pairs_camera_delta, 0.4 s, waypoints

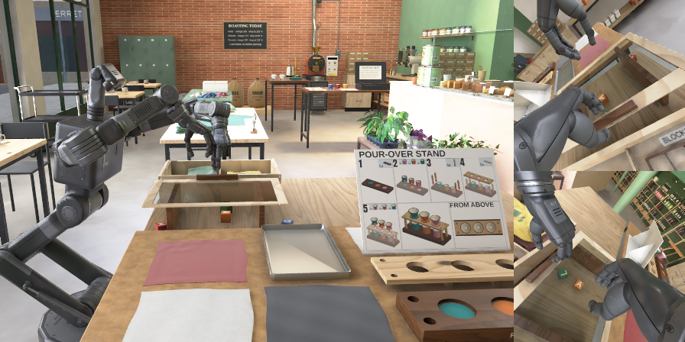R -198 -62 1542, 0 96 27, 99 -2 10, 36, tips 15 21 124, 21 72 125, 4 72 125, -13 73 122, -28 75 109. L -155 -24 1709, -1 97 26, -9 -26 96, 37, tips 15 -21 124, 23 -73 125, 6 -73 125, -10 -40 66, -21 -39 60. Base. Camera 1391, 0 -97 -26

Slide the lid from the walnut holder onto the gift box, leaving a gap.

R: position x=+0 y=-1 z=+1 rotation rx=-0.4 ry=+0.0 rz=+0.0 grip=+1 thumb thumb_x=+0 thumb_y=+0 thumb_z=+0 index index_x=+0 index_y=+0 index_z=+0 middle middle_x=+0 middle_y=+0 middle_z=+0 ring ring_x=+0 ring_y=+0 ring_z=+0 little little_x=+0 little_y=+0 little_z=+0 | L: position x=+0 y=+11 z=-12 rotation rx=-0.1 ry=+0.3 rz=-0.1 grip=+3 thumb thumb_x=+0 thumb_y=+1 thumb_z=+0 index index_x=+0 index_y=+0 index_z=+0 middle middle_x=+0 middle_y=-1 middle_z=+0 ring ring_x=+0 ring_y=+0 ring_z=+1 little little_x=+1 little_y=+0 little_z=+0 | base forward=+0 left=+0 turn_left=+0.0
